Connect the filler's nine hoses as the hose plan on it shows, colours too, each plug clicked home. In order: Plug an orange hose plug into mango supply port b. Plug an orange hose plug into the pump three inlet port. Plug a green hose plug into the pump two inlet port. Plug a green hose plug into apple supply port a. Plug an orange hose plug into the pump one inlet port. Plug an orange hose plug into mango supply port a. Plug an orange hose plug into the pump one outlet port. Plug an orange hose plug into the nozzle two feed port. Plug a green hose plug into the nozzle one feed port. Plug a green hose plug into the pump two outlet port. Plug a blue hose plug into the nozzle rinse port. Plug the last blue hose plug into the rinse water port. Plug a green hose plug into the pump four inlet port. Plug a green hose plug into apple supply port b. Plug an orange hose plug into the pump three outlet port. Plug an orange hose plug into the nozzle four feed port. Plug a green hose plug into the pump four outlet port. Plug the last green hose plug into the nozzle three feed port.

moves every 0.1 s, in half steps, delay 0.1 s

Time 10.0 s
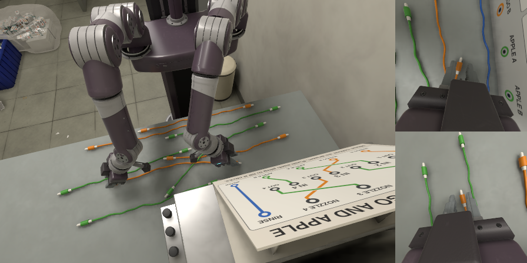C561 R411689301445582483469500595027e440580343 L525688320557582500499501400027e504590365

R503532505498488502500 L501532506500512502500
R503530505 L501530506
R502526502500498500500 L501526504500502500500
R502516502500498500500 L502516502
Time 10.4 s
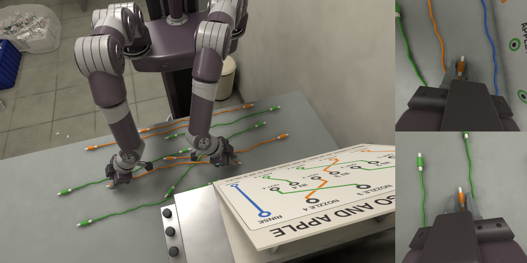C561 R411696301446581479464500593027e440585341 L525695320557582497493501400027e504594365

hold
hold
hold
hold
R500498502500500500473 L500498502500500500473
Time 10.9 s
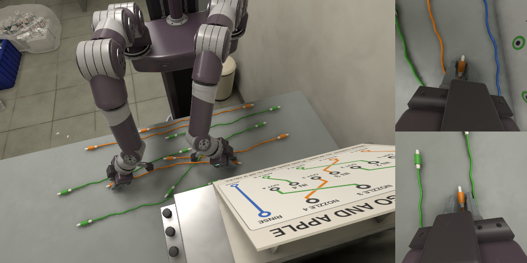C561 R411696301446582479463500593027e440585341 L525696320557582497493501400027e504595365

hold
hold
hold
hold
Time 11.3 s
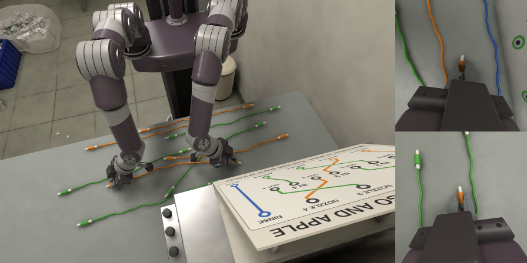C561 R411696301446582479463500593014e440585341 L525696320557582497493501400015e504595365

hold
R504486503 L502488500500504500500
R504468503500496500500 L500470500500508500500
R511444504500490500500 L500444500500512498500
R521422508500484500500 L502422500503520496500
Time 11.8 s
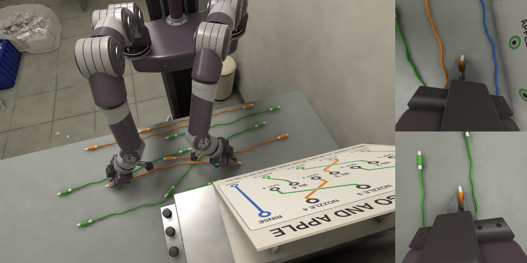C561 R412692301447582478461500592014e440580343 L525692320556582494489501401015e504589366

R539420511500478500500 L510420502505526497500
R560438514500470500500 L522440504507530495500
R579458515500464502500 L530464505507530495500
R584470516500462500500 L534476504505530495500
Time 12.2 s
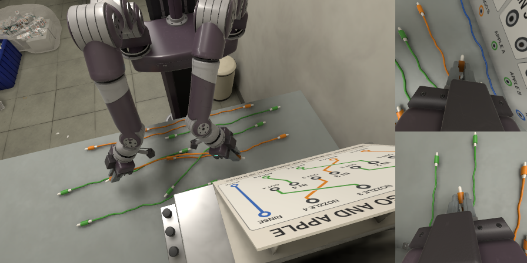C561 R421678303452582468445501583014e446567351 L527678320557581486470505405015e506577370

R586474519502462500500 L536484504503528496500
R586476519502462500500 L534490506505526497500
R588478519500462500500 L534492506505526497500
R588480521500462498500 L534496506505526495500
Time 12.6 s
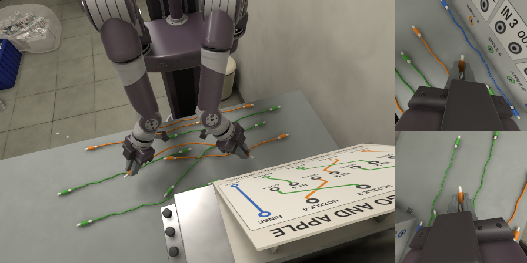C561 R439673306462581456424500566014e454561358 L534675320555580477452509413015e511572372

R588478521500462498500 L534498506503526496500
R588478519500462500500 L531498507503526496500
R588480521500462500500 L533498508505526497500
R590478521500460498500 L533498508505526497500
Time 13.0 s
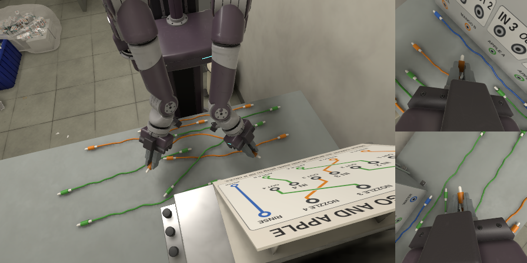C561 R457669310475581447410500543014e461557365 L541675321552579469436512424015e516569373

R590478521500460498500 L532498505503524496500
R588478521500462500500 L532498505503524496500
R588478519500462500500 L532498505505526497500
R588478521502462498500 L531498507505526497500
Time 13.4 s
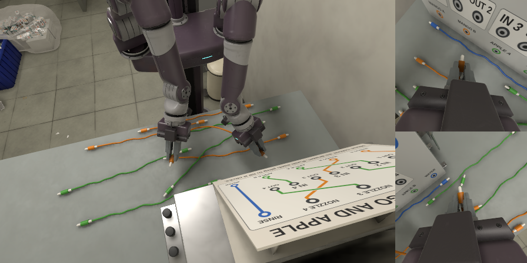C561 R475665314490581443401499517014e466554371 L548675322548579462424516437015e523568375

R590478521502460498500 L531496507503524496500
R590476521500460498500 L531496507503524496500
R582476520500464498500 L532504501505526495500
R572478518500468498500 L534518492505530495500
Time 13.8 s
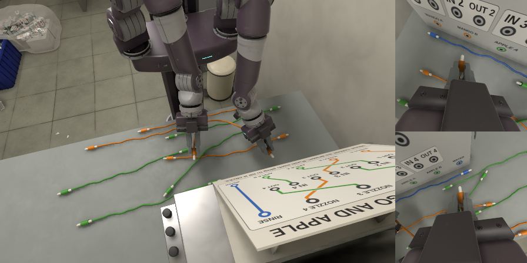C561 R493661319506582443401500489014e469551377 L555675323542579456414520453015e529567376

R552486515500476500500e504496511 L532534479505530497500e543528473
R527494509 L527552470503528496500
R508496501500496498500 L520550463503520496500
L515530462500512498500
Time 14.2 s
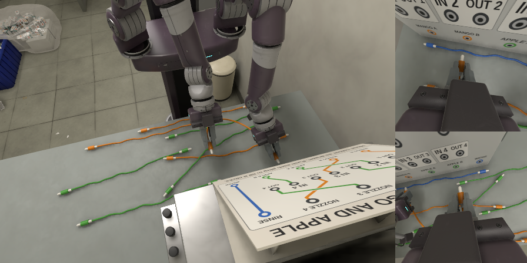C561 R502658321513582444403500476014e470551379 L562684318535580451407524472015e537575371

L509510471500506500500
L505502485
L501500494
L498498498
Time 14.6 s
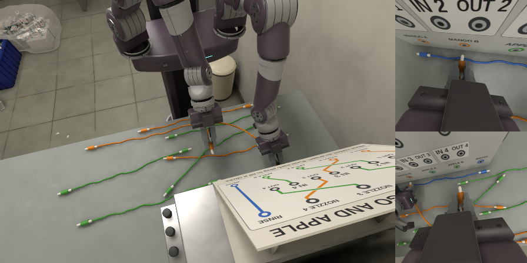C561 R502658321514582444403500476014e470551379 L564687313534580450406524476015e539578369

hold
hold
hold
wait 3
R496500501 L498498502
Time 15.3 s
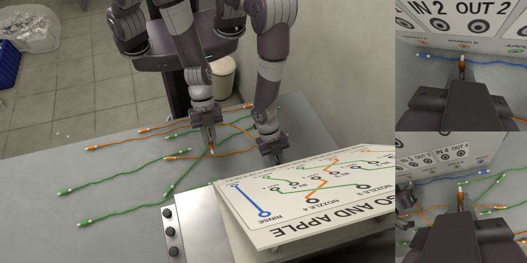C561 R502658321514582444403500476014e470551379 L563687312534580450406524476015e539578369

L496498501
hold
hold
hold
L504496490500502500500
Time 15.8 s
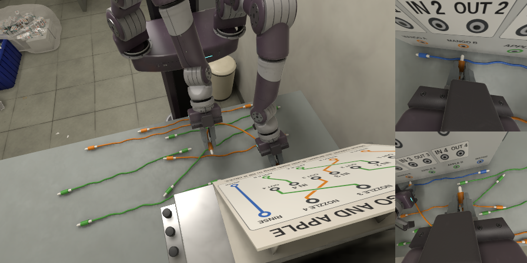C561 R502659321514582444403500476014e469551378 L563687312534580450406524476015e538578369

L506496479
L506496475
L504496478
L503496480498500500500
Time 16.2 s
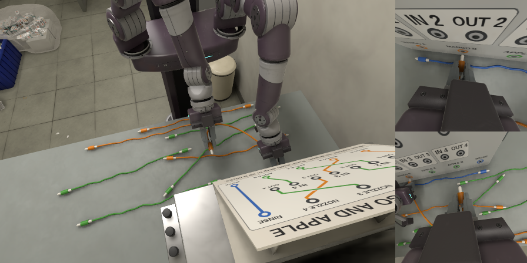C561 R502659321514582444403500476014e469551378 L564687308533580450406524477015e539579368

L503498482
L505498481
L506498477496502499500
L506498475494500497500
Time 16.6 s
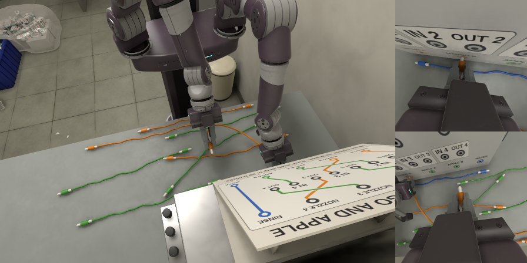C561 R502658321514582444403500476014e470551378 L565686305533580450406524477015e540581368

L507496471494500497500
hold
L503492480498502500500
L503492480498502500500
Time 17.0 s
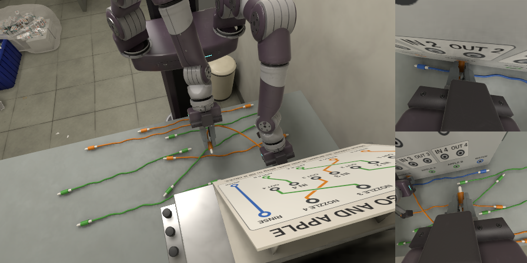C561 R502658321514582444403500476014e470551378 L566687303534580450406525476015e540582367

L503490480498500500500
L502492486
L501494492
L498496498
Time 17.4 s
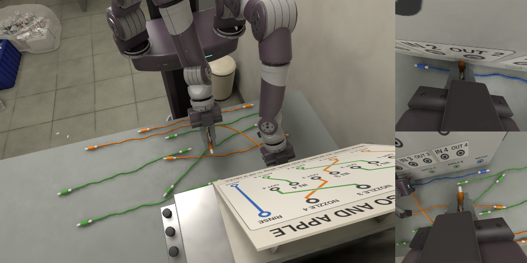C561 R502658321514582444403500476014e470551378 L566686303533581451406524476015e539582367

L497498504
hold
hold
hold
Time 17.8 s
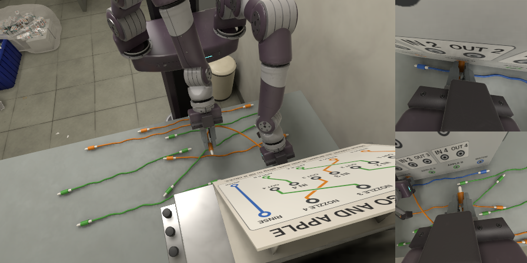C561 R502659320514582444403500476014e469551378 L566687303534580450406525476015e539581367

L497498504500502500510
hold
hold
hold
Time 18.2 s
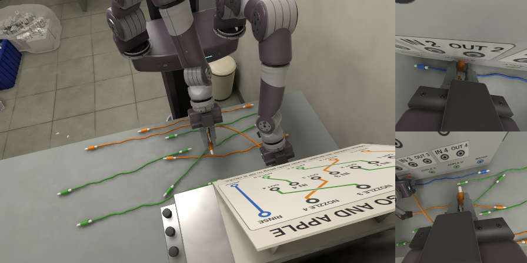C561 R502658321514582444403500476014e469551378 L565687304533580449406525477025e539581367

L498496502
L497494504
L492482513500498500500
L486464524498494500500
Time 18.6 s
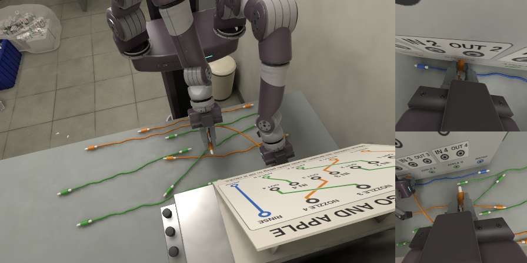C561 R502659321514582444403500476014e469551378 L565685304533580450406524476025e539580368

L483442540498486502503
L489426553497478506500
L510428559495472507500
L540444553495466507500
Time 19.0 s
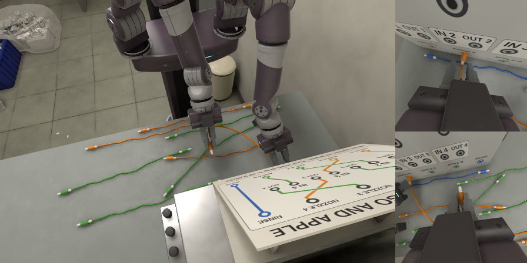C561 R502658321514582444403500476014e469551378 L563672314537579452409520463028e536566375

R514498500 L561460549495462507500
R537498498 L567466546495460507500
R564498495 L567468546493460507500
R588494493 L567466548492460509500
